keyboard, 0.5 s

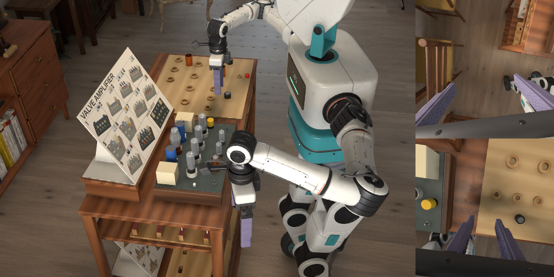R -1 1092 1586, 0 100 -1, 18 1 98, 46. L 46 985 817, 0 100 0, -13 0 99, 128. Base. Camera 1233, -3 65 76, 100 4 0

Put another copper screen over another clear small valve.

R> d6 f20 w114
